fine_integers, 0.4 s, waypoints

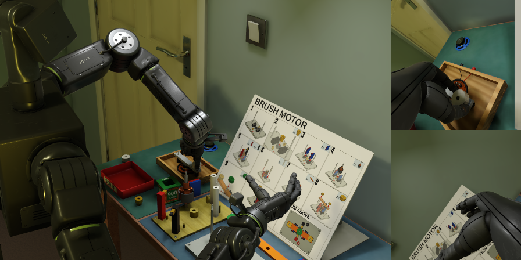R 505 -221 249, 43 89 16, 90 -43 1, 81, tips 13 -10 103, 18 89 104, 3 90 105, -11 90 102, -24 88 86. L 537 207 53, 0 0 -100, -34 -94 0, 11, tips 14 -23 104, 12 -56 105, 6 -38 52, -9 -35 47, -18 -35 43. Base. Camera -98 -1059 884, 40 80 -45, 90 -45 0
50532,-22108,24935,-13772,-8763,-16332,8060,1252,-1035,10329,1775,8899,10427,330,8962,10528,-1055,8990,10218,-2364,8785,8576,53679,20691,5275,30930,-5420,55,1089,1380,-2336,10402,1245,-5552,10499,582,-3819,5240,-882,-3525,4695,-1831,-3461,4303,0,0,0

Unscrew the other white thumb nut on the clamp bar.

50543,-22108,24943,-13790,-8779,-16321,8060,1252,-1034,10329,1776,8898,10428,330,8961,10529,-1056,8989,10218,-2364,8784,8576,53731,20663,5396,30245,-8512,-65,1503,1353,-1997,10438,1226,-5875,10541,583,-3823,5235,-901,-3543,4675,-1793,-3461,4294,1,13,5
